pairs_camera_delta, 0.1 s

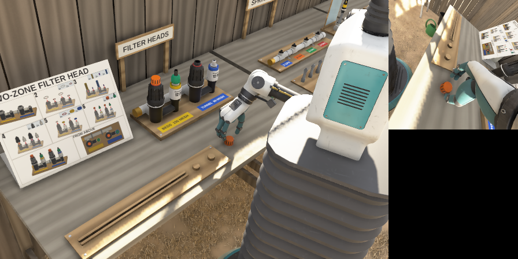R 133 15 1450, -6 76 65, -85 29 -43, 47, tips 15 16 125, 24 78 125, 7 78 126, -10 40 66, -21 39 59. Base. Camera 987, 6 -76 -65

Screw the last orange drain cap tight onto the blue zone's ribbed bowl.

position x=+0 y=+5 z=+4 grip=-4 thumb thumb_x=+0 thumb_y=+5 thumb_z=+0 index index_x=+0 index_y=-2 index_z=+0 middle middle_x=+0 middle_y=-2 middle_z=+0 ring ring_x=+0 ring_y=+0 ring_z=+0 little little_x=+0 little_y=+0 little_z=+0 | base forward=+0 left=+0 turn_left=+0.0
